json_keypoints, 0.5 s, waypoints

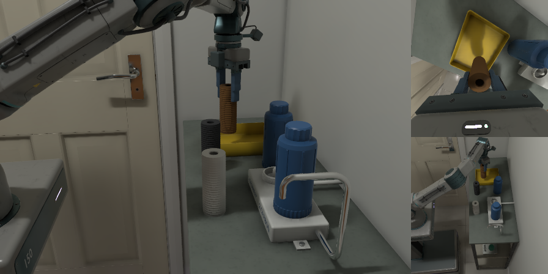R 569 334 1014, 0 -1 -100, 48 -88 1, 44. Base. Camera 393 -563 1260, 12 92 -37, 99 -13 -2
{"arm": {"points": [569.4, 334.9, 1134.2, 553.9, 361.5, 1013.9, 584.6, 305.7, 1014.4]}, "base": [0.0, 0.0, 0.000]}

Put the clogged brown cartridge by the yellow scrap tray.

{"arm": {"points": [567.7, 339.8, 1134.0, 553.9, 364.2, 1013.8, 581.6, 313.7, 1014.2]}, "base": [-0.2, 0.0, 0.000]}
